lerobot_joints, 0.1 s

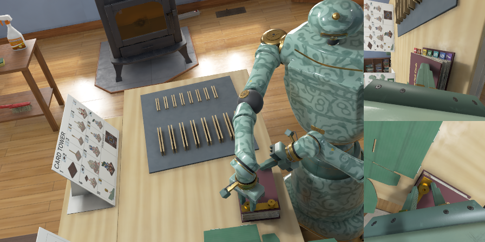R joints 92 -13 -68 28 101 -114 -102, 631 8 83, 0 -2 -100, -4 -100 2, 33. L joints 41 20 -53 122 53 -79 124, 460 -51 73, 44 -67 -60, -33 50 -80, 0. Torso joints 250. Base. Camera 1254 543 1257, -46 -58 -67, -68 72 -16
{"right_j1.pos": 92.0, "right_j2.pos": -12.6, "right_j3.pos": -68.2, "right_j4.pos": 28.1, "right_j5.pos": 101.4, "right_j6.pos": -113.9, "right_j7.pos": -101.9, "right_grip.pos": 30, "left_j1.pos": 41.4, "left_j2.pos": 20.0, "left_j3.pos": -52.9, "left_j4.pos": 122.1, "left_j5.pos": 52.7, "left_j6.pos": -79.3, "left_j7.pos": 124.3, "left_grip.pos": 0, "t1.pos": 249.6, "forward.pos": 0.0, "left.pos": 0.0, "turn_left.pos": 0.0}

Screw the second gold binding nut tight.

{"right_j1.pos": 91.6, "right_j2.pos": -12.5, "right_j3.pos": -67.0, "right_j4.pos": 28.7, "right_j5.pos": 100.2, "right_j6.pos": -114.3, "right_j7.pos": -117.6, "right_grip.pos": 30, "left_j1.pos": 41.5, "left_j2.pos": 20.0, "left_j3.pos": -53.0, "left_j4.pos": 121.7, "left_j5.pos": 53.0, "left_j6.pos": -79.5, "left_j7.pos": 124.3, "left_grip.pos": 0, "t1.pos": 249.4, "forward.pos": 0.0, "left.pos": -0.1, "turn_left.pos": 0.0}
